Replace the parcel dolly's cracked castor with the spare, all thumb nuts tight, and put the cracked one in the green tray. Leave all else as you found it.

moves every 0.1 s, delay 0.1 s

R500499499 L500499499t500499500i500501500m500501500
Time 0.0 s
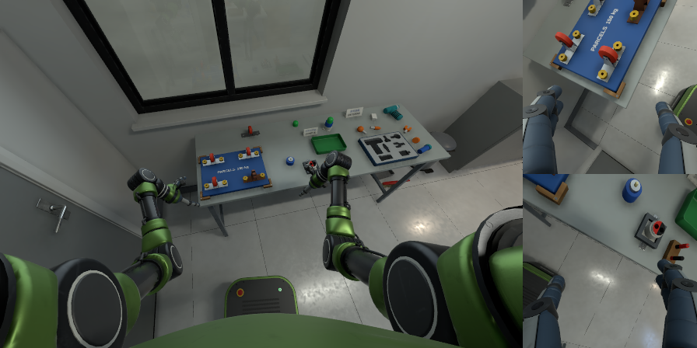C557 R562708372498593537569474568126t500425646i512574647m488574647e560650279 L413708361530581550556528422126t500575645i512426647m488426647e428649271

R501493502502500500500 L498497497501498501500t500491500i500509500m500509500
R502484507505500499500 L494494495502494503500t500488500i500512500m500512500
R503470514509500498500 L489490492502489505500t500489500i500511500m500511500
R504457519513500498500 L484486489503485506500t500489500i500511500m500511500
R505446521516500497500 L481483486503481506500t500489500i500511500m500511500
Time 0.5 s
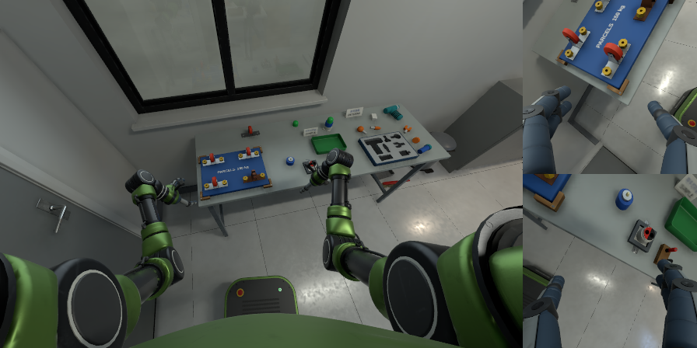C557 R563702376500590543568469566126t500425646i512574647m488574647e560650278 L411706360523581554560531427106t500562646i512439647m488439647e429650268

R505441521517500497500 L479482483503479506500t500489500i500511500m500511500
R504445518515500497500 L478481482503478505500t500489500i500511500m500511500
R503455513513500498500 L478481481503477504500t500489500i500511500m500511500
R502470508509500499500 L478481481502477503500t500489500i500511500m500511500
R501484503 L479482481502476502500t500489500i500511500m500511500
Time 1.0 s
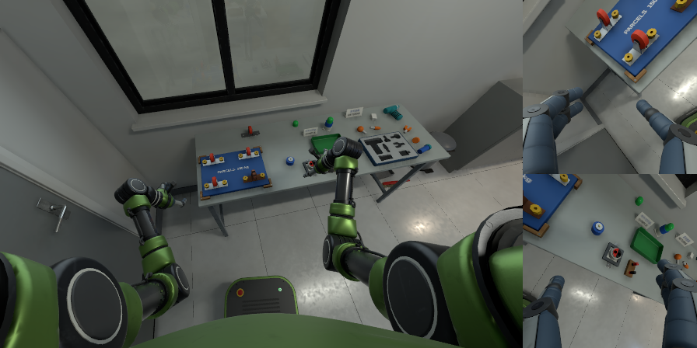C557 R564680384503580561567453558126t500425646i512574647m488574647e560650279 L401698354500580560577539449072t500545646i512456647m488456647e434653258

L479482481501476501500t500489500i500512500m500512500
L479484480501476501500t500488500i500512500m500512500
R500499499 L480485480501477500500t500494499i500504499m500504499
L480486480501477499500t500479494i500516496m500516496
L481488480501476498500t500494499i500504499m500504499
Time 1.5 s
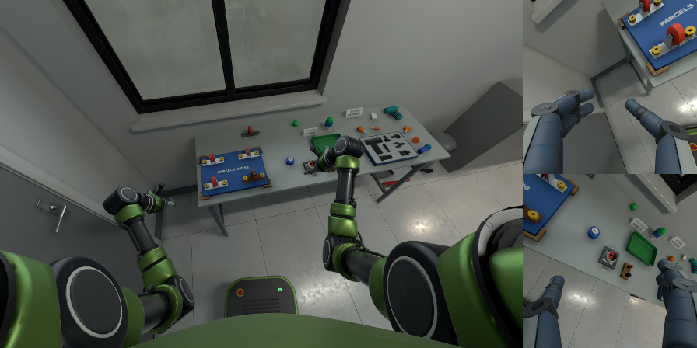C557 R564678385503578563567452557126t500425646i512574647m488574647e560650278 L392692346478579558589540478042t500530645i512470646m488470646e439654250

L481489481501476497500t500482494i500515496m500515496
L481491481501476497500t500507503i500497502m500497502
L482491482501477496500
L483493482500477495500t500511503
L484495483500477494500
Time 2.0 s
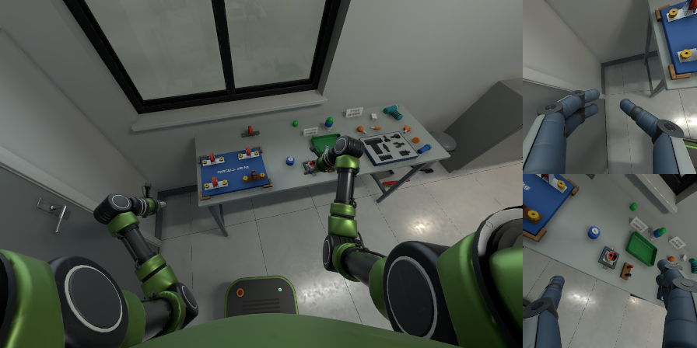C557 R564678385503578563567452557126t500425646i512574647m488574647e560650278 L384688338464580548593536510032t500525645i512476646m488476646e442655245

L485497484500477494500
L486498486500477493500
L487500487500478493500
L487501488500478492500
L488503489500478491500
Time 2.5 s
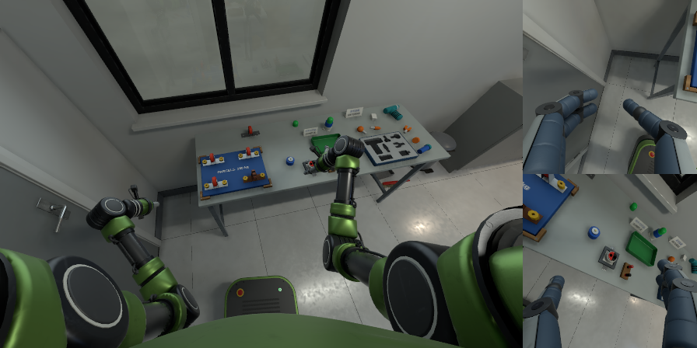C557 R564678385503578563567452557126t500425646i512574647m488574647e560650278 L377687332458584535588527540036t500527645i512475647m488475647e443655244

L489504490500478491500
L491506491500479490500
L491507493500479490500
L492509494500479489500
L493511496499479489500
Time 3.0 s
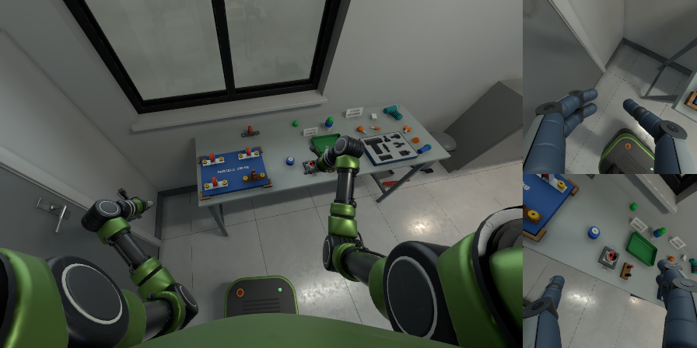C557 R564678385503578563567452557126t500425646i512574647m488574647e560650278 L373689329462590522574516565036t500527645i512475647m488475647e441655245

L495512497499480488500
L496514499499480487500
L496514501499481487500
L497516502498481487500
L498517503498481486500
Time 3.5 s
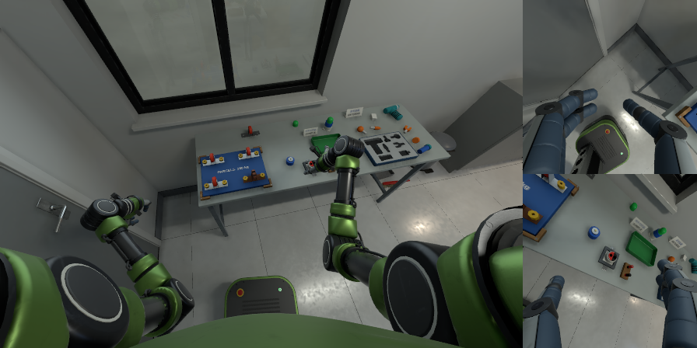C557 R564678385503578563567452557126t500425646i512574647m488574647e560650278 L371695328474596511554505584036t500527645i512475647m488475647e438655248

L499518504498481486500
L500518506498482486500
L501517507497484487500
L502516507497486488500
L502513506498488490500
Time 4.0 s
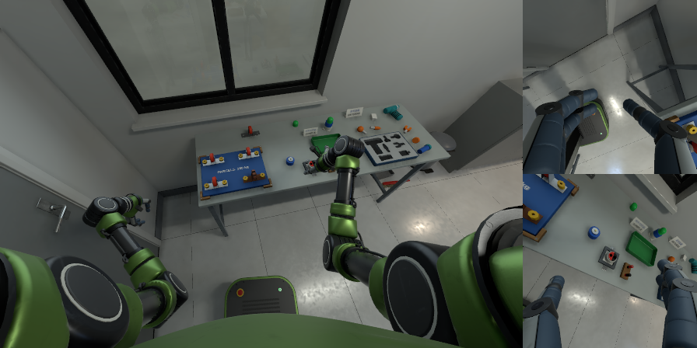C557 R564678385503578563567452557126t500425646i512574647m488574647e560650278 L371703330492600502531500595036t500527645i512475647m488475647e433654252

L501509504499491493500
L501505501499495496500
hold
L501500499
hold
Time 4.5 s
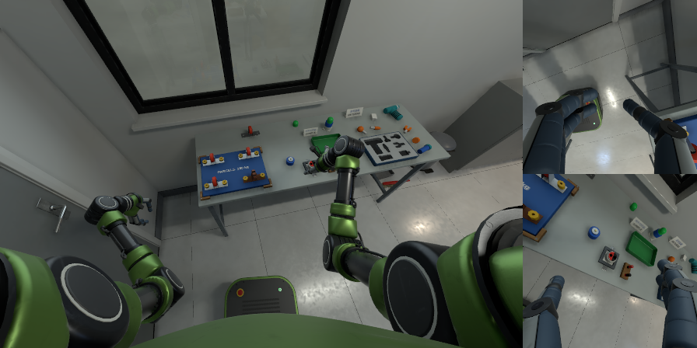C557 R564678385503578563567452557126t500425646i512574647m488574647e560650278 L372706332500600500522500598036t500527645i512475647m488475647e431653255

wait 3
L500499498
R501499498
hold
L501499499
hold
L501499499
hold
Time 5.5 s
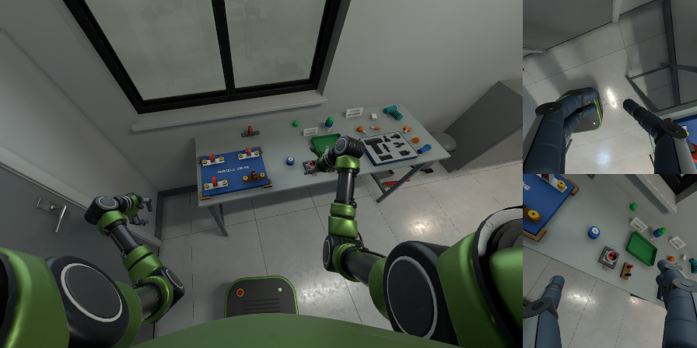C557 R565678385503578563567452557126t500425646i512574647m488574647e560650278 L372706331500600500522500598036t500527645i512475647m488475647e431653255

hold
B502496500
B505490500
B508483500
R504501501 B511477500
B514470500
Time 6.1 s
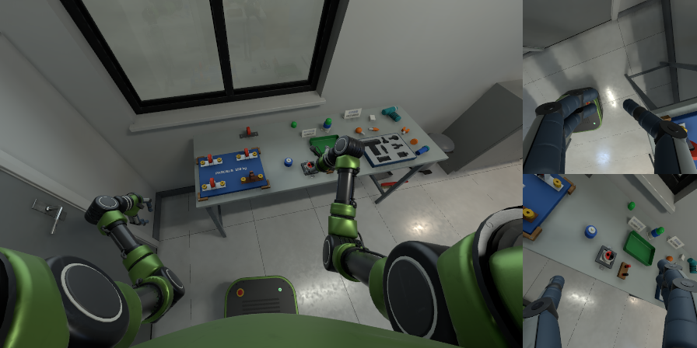C556 R565678385503578563566451557126t500425646i512574647m488574647e560650278 L373707332500600500522500598036t500527645i512475647m488475647e431653255

B517464500
B519459500
B521454500
B523450500
B526446500
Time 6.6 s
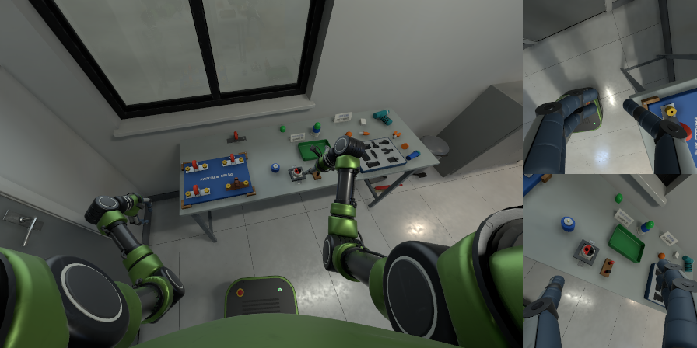C556 R565678385503578563567452557126t500425646i512574647m488574647e558650277 L372706332500600500522500598036t500527645i512475647m488475647e429653254

B527442500
B528439500
B529437500
B530436500
B530436500
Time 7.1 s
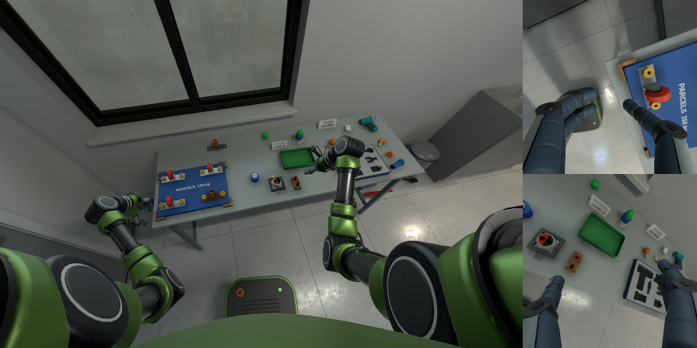C557 R565678385503578563567452557126t500425646i512574647m488574647e556650276 L372706332500600500522500598036t500527645i512475647m488475647e427653253

B530436500
B530436500
B530437500
B529440500
B527443500
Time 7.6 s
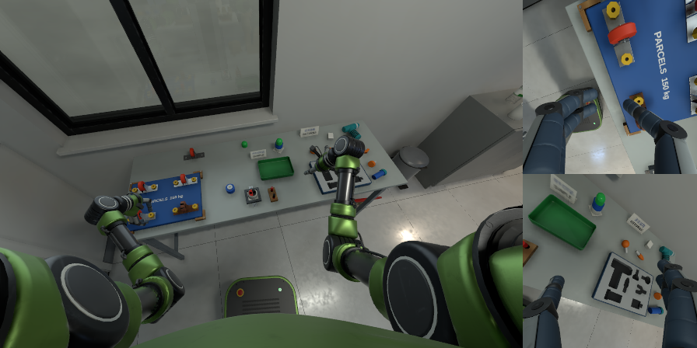C557 R564678385503578563567452557126t500425646i512574647m488574647e556650276 L372706331500600500522500598036t500527645i512475647m488475647e427653253

B525446499
B523450499
B521454500
B519459501
B517465500
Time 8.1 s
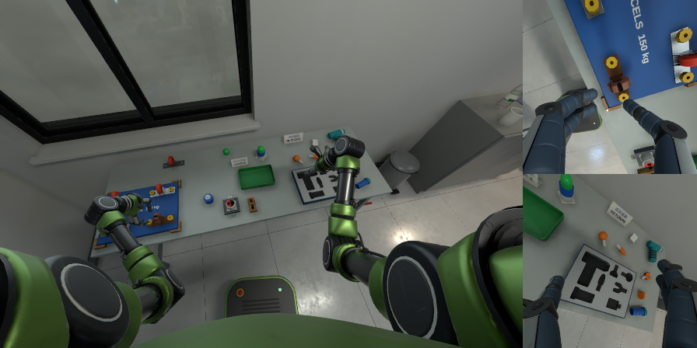C557 R564678384503578563567452557126t500425646i512574647m488574647e557650276 L372706331500600500522500598036t500527645i512475647m488475647e428653253

B514471500
B511477500
B507483500
B504490500
hold
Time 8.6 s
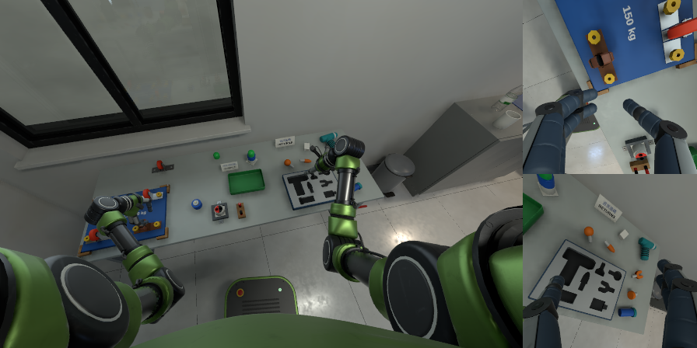C557 R564678384503578563567452557126t500425646i512574647m488574647e558650277 L371706331500600499522501598036t500527645i512475647m488475647e429653254

hold
hold
hold
hold
hold
